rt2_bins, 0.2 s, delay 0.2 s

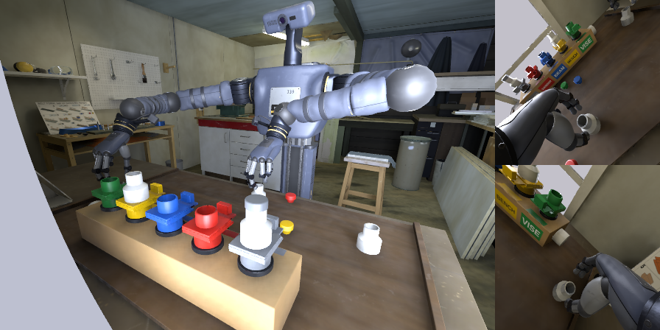R 621 -331 85, 1 0 -100, 99 17 1, 52, tips 15 13 124, 23 80 126, 6 80 126, -10 40 66, -22 39 60. L 407 48 73, 0 0 -100, -98 18 0, 44, tips 15 -17 124, 23 -76 126, 7 -75 126, -10 -40 66, -21 -39 59. Base. Camera 972 344 321, -82 -49 -29, -51 86 0

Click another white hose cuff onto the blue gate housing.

0 128 128 128 128 128 128 118 128 128 128 128 128 128 128 128 128 128 128 128 128 128 128 128 128 124 128 128 128 176 128 126 128 128 131 128 128 131 128 128 128 128 128 128 128 128 128 128
